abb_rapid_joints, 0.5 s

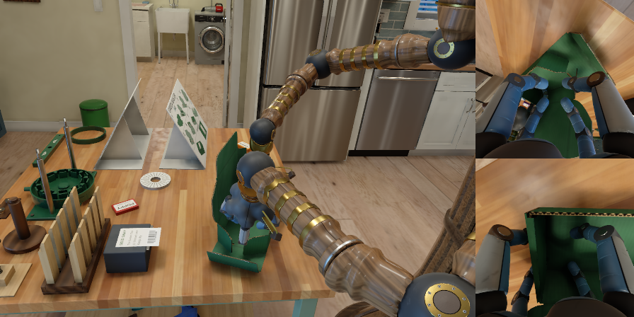R joints 51 74 -115 106 66 -72 31, 596 -224 22, 0 -1 -100, 85 53 0, 91, tips 0 -55 179, 55 -1 179, 0 56 179, -55 -1 179. L joints 45 62 -95 105 77 -68 -44, 625 12 127, -1 -48 -88, 20 86 -47, 46, tips 0 34 177, 31 0 176, 0 -32 176, -32 0 176. Torso joints 392. Base. Camera 663 789 748, 0 -88 -48, -100 -3 5
T_ROB_R: MoveAbsJ [50.6,74.1,-114.7,105.6,66.4,-72.2,30.8], vmax, fine, tool0;
T_ROB_R: g_MoveTo 90.8;
T_ROB_R: Set_thumb [0.0,-54.5,178.8];
T_ROB_R: Set_index [55.1,-1.3,179.0];
T_ROB_R: Set_middle [-0.2,55.9,179.3];
T_ROB_R: Set_ring [-55.0,-0.6,178.8];
T_ROB_L: MoveAbsJ [44.7,62.0,-94.8,104.7,76.6,-68.1,-43.9], vmax, fine, tool0;
T_ROB_L: g_MoveTo 45.8;
T_ROB_L: Set_thumb [0.0,33.8,176.8];
T_ROB_L: Set_index [31.5,0.0,176.2];
T_ROB_L: Set_middle [0.1,-31.7,176.4];
T_ROB_L: Set_ring [-31.6,0.3,176.2];
Set_torso [392.2];
Set_base [0.0,0.0,0.0];

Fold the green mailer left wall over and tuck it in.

T_ROB_R: MoveAbsJ [48.7,73.7,-115.8,104.0,66.0,-73.4,31.5], vmax, fine, tool0;
T_ROB_R: g_MoveTo 95.0;
T_ROB_R: Set_thumb [0.0,-54.3,178.8];
T_ROB_R: Set_index [67.3,-3.4,181.9];
T_ROB_R: Set_middle [-3.1,60.8,181.2];
T_ROB_R: Set_ring [-53.7,0.5,178.5];
T_ROB_L: MoveAbsJ [47.1,59.4,-91.2,97.4,87.1,-71.1,-39.1], vmax, fine, tool0;
T_ROB_L: g_MoveTo 52.7;
T_ROB_L: Set_thumb [0.0,36.3,179.1];
T_ROB_L: Set_index [37.2,0.0,178.6];
T_ROB_L: Set_middle [0.0,-36.4,179.0];
T_ROB_L: Set_ring [-36.5,0.3,178.8];
